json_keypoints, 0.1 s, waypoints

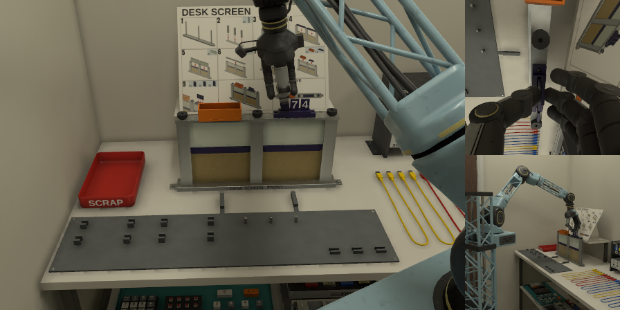R 808 -170 283, 2 -19 -98, 90 -42 10, 1, tips 0 -14 176, 30 19 178, 0 10 178, -30 19 178. Base. Camera -116 449 761, 76 -39 -52, -46 -89 -1
{"arm": {"points": [805.7, -147.3, 401.0, 798.2, -165.7, 282.2, 816.8, -174.4, 284.2], "thumb": [0.0, -13.6, 175.8], "index": [30.3, 19.1, 178.0], "middle": [0.0, 10.4, 178.3], "ring": [-30.3, 18.9, 178.4]}, "base": [0.0, 0.0, 0.000]}

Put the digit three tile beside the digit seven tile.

{"arm": {"points": [807.0, -144.5, 397.2, 800.2, -162.2, 278.2, 818.4, -170.7, 280.2], "thumb": [0.0, -9.8, 174.2], "index": [30.3, 19.9, 178.1], "middle": [0.0, 3.2, 175.6], "ring": [-30.3, 18.2, 178.0]}, "base": [-0.1, 0.0, -0.001]}
